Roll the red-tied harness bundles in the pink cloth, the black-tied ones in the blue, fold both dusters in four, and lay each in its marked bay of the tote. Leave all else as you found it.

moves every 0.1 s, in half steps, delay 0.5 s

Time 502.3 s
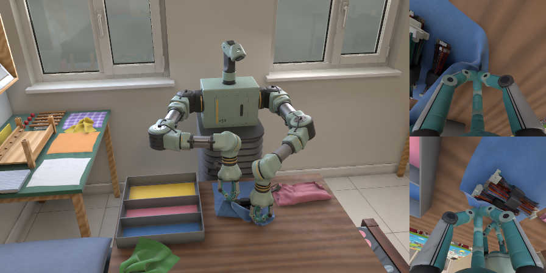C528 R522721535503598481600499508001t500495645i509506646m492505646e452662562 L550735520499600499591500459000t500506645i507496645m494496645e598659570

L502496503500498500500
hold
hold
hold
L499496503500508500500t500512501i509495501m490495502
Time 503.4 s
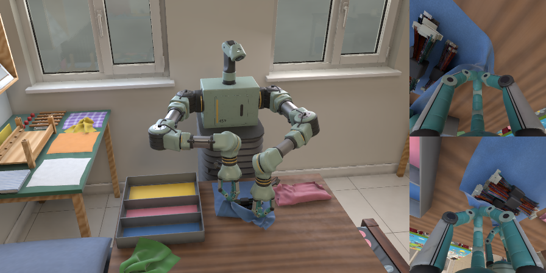C528 R522721534503598481600499508001t500495645i509506646m492505646e452662562 L552732521500600497594499466006t500511646i510495645m491495645e601656571

L504494502502554499500
L504496500502552499500
L504496500502554499500
L504496500502552499500
L504494500500554500500
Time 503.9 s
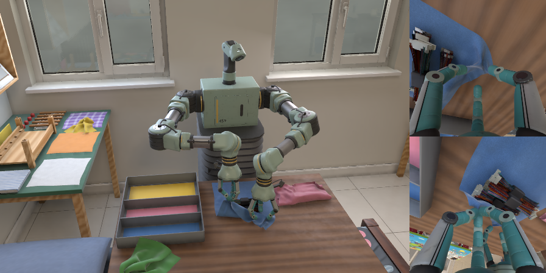C528 R522721534503598481600499508001t500495645i509506646m492505646e452662562 L552731521500600498581499441046t500531646i527484646m473485647e601655571

L504494502500552500500
L503494501500552500500
L504496502502544499500
L503496501502534499500
L501496502502522499500
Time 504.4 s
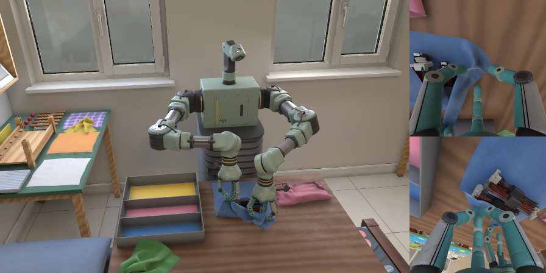C528 R522721534503598481600499508001t500495645i509506646m492505646e452662562 L553731520500600499555499416047t500532646i528484646m473485647e600654571

L501496502
hold
hold
hold
L501506502
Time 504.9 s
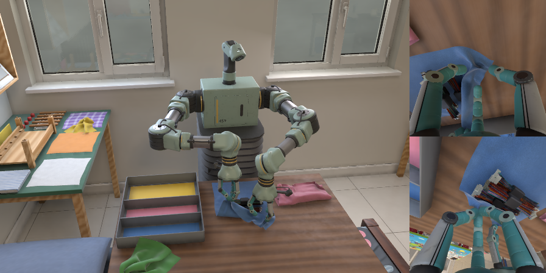C528 R522721534503598481600499508001t500495645i509506646m492505646e452662562 L554731520500600500526500403047t500532646i528484646m473485647e600653571

L501514502
L501526502
L499534503
L500534504
L500532504
L502524503
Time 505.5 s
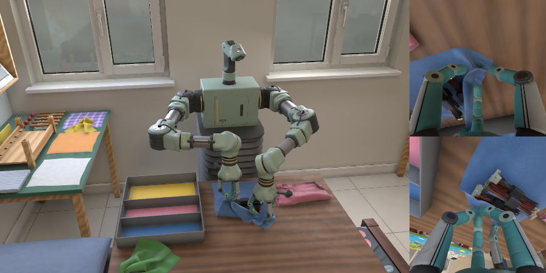C528 R521721534503598481600499508001t500495645i509506646m492505646e452662562 L554731520500600500524500403047t500532646i528484646m473485647e600654570

L502518503
L501512502
hold
hold
hold
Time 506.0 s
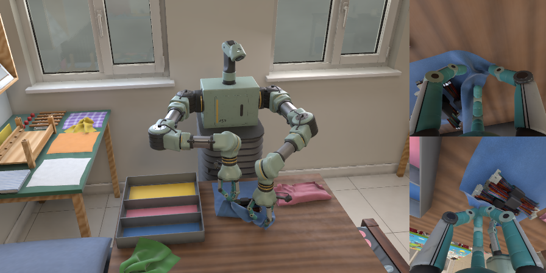C528 R521721534503598481600499508001t500495645i509506646m492505646e452662562 L554737520500600500524500403047t500532646i528484646m473485647e599658570

Lm499500500
Lt500495500i496502500m504502500
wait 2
Lt500495500i496502500m504502500
Li496503500m504502500
Lt500496500m503502500
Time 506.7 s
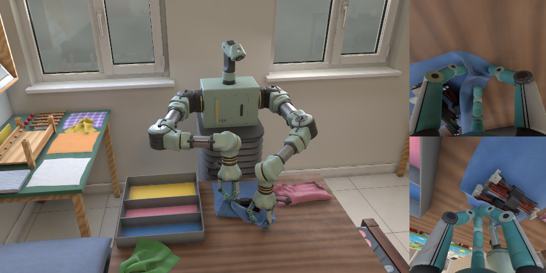C528 R521721534503598481600499508001t500495645i509506646m492505646e452662562 L554739520500600500524500403047t500531646i528484646m473484646e599659570

L499500503t500496500i496503500m503502500
Lt500496500i496503500m503502500
Lt500496500i496502500m503502500
Lt500496500i496502500m503502500
Lt500496500i496502500m503502500
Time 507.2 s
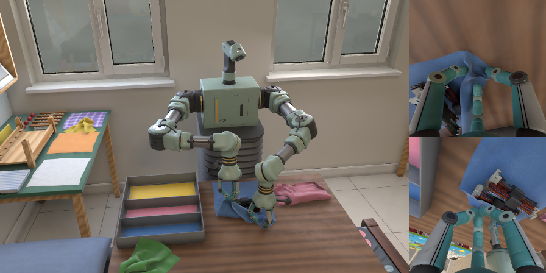C528 R521721535503598481600499508001t500495645i509506646m492505646e452662562 L554739520500600500524500403032t500523646i522487646m480488646e599659570

Lt500496500i496503500m503502500
Lt500496500i496503500m503502500
Lt500496500i496503500m504502500
Lt500496500i496503500m504502500
Lt500496500i496503500m504503500
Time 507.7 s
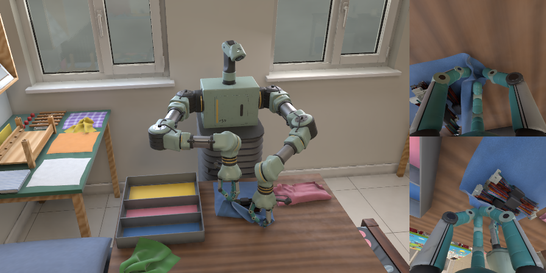C528 R522721535503598481600499508001t500495645i509506646m492505646e452662562 L554739520500600500524500403021t500517646i517490647m483490646e599659570

Lt500496500i496503500m504503500
Lt500496500i495503500m504503500
Lt500495500i495503500m504503500
Lt500495500i495503500m505503500
Lt500494499i499501499m506503499
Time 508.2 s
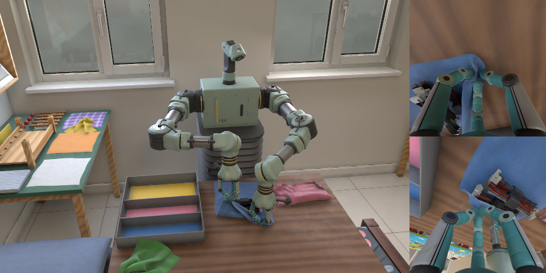C528 R522721535503598481600499508001t500495645i509506646m492505646e452662562 L554739520500600500524500403011t500512646i512493647m487492647e599659570

Lt500498499m507504499
Lt500488494i486509492m514508492
Lt500480488i474515483m523514483
Lt500473482i467519473m530518473
hold
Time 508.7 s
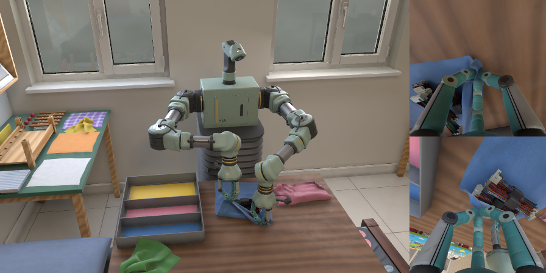C528 R522721535503598481600499508001t500495645i508506646m492505646e452662562 L553739520500600500524500403005t500509648i509494648m490494648e599659570

hold
hold
hold
L502500503
L502496503
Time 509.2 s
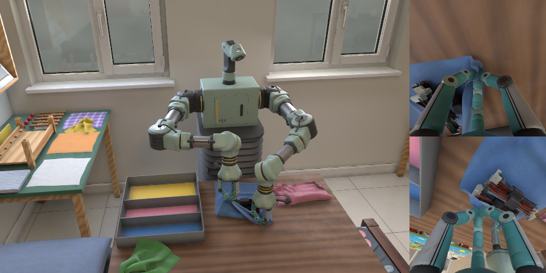C528 R521721534503598481600499508001t500495645i508506646m492505646e452662562 L553739520500600500524500403002t500508648i508495647m493495647e599659570

L503490505
L502484506
L500478507498496501500
L500474507498492501500
L501472509496486500500
L502470511496480500500
L502468515493478500500
L501466516493476500500
L501470516496480500500
L501474513496482500500
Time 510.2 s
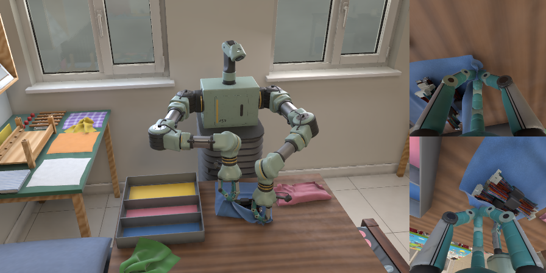C528 R522721535503598481600499508001t500495645i508506646m492505646e452662562 L554735521500600499528499404002t500508648i508495647m493495647e600657570

hold
L502490506
hold
hold
hold
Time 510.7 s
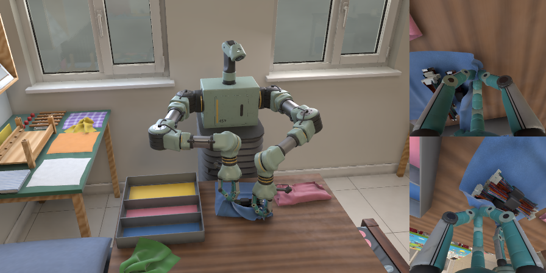C528 R522721535503598481600499508001t500495645i508506646m492505646e452662562 L554730523500600495541495409002t500508648i508495647m493495647e604653572

L502494506498492501500
L503490512496484500500
R500498504 L504484521492472503500
R500498507 L504480528489464502500
R499498510 L505478534488456503500
R500498512498500501500 L506478539486452504500
R500498514 L505478542486452504500
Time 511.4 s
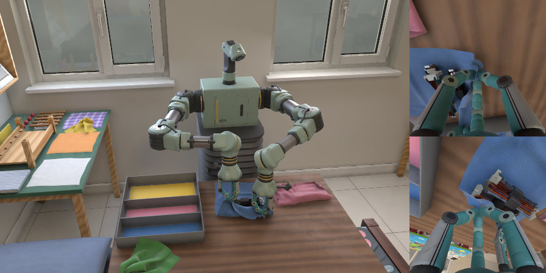C528 R521721534503598481600499508001t500495645i508506646m492505646e452662562 L554729523500600494546495411001t500508648i508495647m493495647e605652572

R499498517496500500500 L506480546487452506500
R500498522494500499500 L505482549489452505500
R500500526494500499500 L506486553490452506500
R501500531494500499500 L504488554488454508500e526494512
R500502533494500499500 L504492554488458508500e523498509
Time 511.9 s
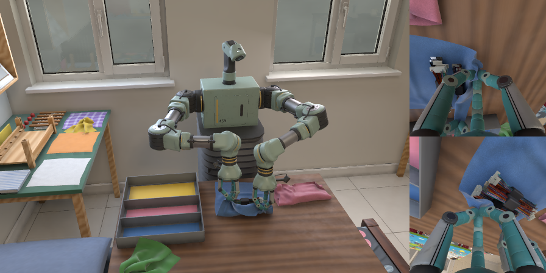C528 R521721536502598481600499508001t500495645i508506646m492505646e451662562 L555726528501599487566490425001t500508647i508495647m493495647e612649574

R499506536493500500500 L501496554488464508500e520496509
R499508539493500500500 L500500552490468506500e516502506
R499510536493500500500 L499502546492474505500e509504503
R499508532 L499502536492480503500e506508501
R500504522 L499500524
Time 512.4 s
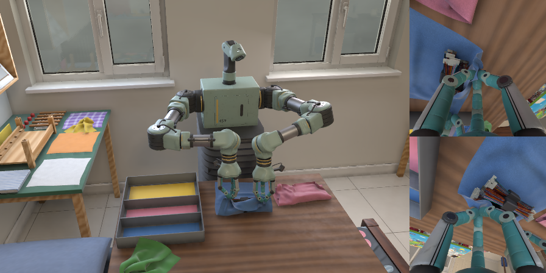C528 R521721540503597477600499508001t500495645i508506646m492505646e450663562 L556723538502598479586488451001t500507647i509495647m493495647e618647577

hold
L499498506498498501500
R499498503 L499498503
hold
hold
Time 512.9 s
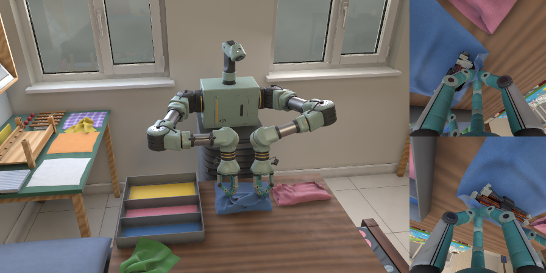C528 R521723546503596473600499508001t500495645i508506646m492505646e450664562 L556724546504596473594488469001t500507647i508495647m493495647e620647578

hold
hold
hold
hold
hold
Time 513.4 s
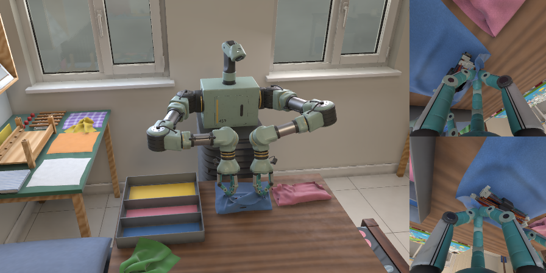C528 R521724547503596473600499508001t500495645i508506646m492505646e449664562 L556724547503596472595488470001t500507647i508495647m493495647e620648578

hold
hold
hold
hold
hold
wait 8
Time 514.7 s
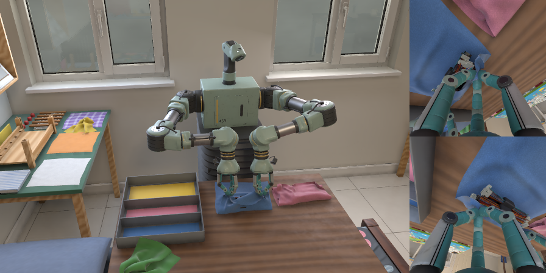C528 R521724547503596473600499508001t500495645i508506646m492505646e449664563 L556724547503596472595488470001t500507647i508495647m493495647e620648578

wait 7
R500498504497500499500 L500498504500498500500
R498500508 L501500509498496501500
R499502513 L500500514498494501500
R497504518497500499500 L499502517497494502500
R499506520 L499502520497492502500
R497506521496500500500 L499504520497492502500
R497508521 L499504520495490503500
R497508521496500500500 L499504520
R499508517 L497504518497492502500
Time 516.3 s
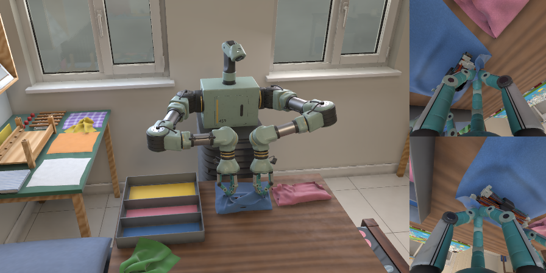C528 R521724548503596472600499508001t500495645i508506646m492505646e449665563 L556724548503596472595488473001t500507647i508495647m493495647e620648578

R500506514497500499500 L498504515
L498502511498496501500
R499500506 L500500507
hold
hold
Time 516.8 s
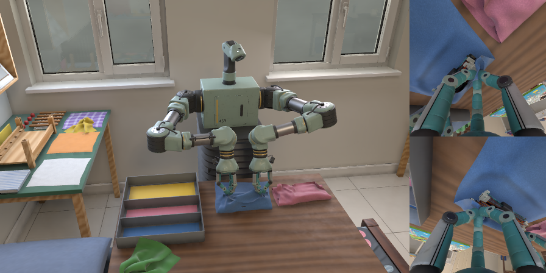C528 R521726552503595469600499508001t500495645i508506646m492505646e449666563 L556725552503595469597490479001t500507647i508495647m493495647e620649578

hold
hold
hold
hold
hold
hold
